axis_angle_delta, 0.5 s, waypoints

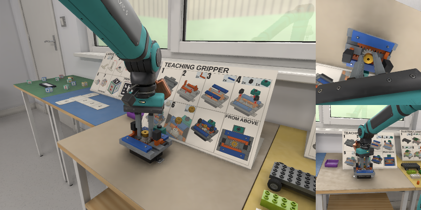R 554 -38 78, 0 0 -100, -5 100 0, 23. Camera 78 -177 351, 92 19 -35, 20 -98 -1

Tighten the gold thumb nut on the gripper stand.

position: 0.0 0.0 0.0; rotation: 0.00 0.00 -1.00 73.3; gripper: 0.0
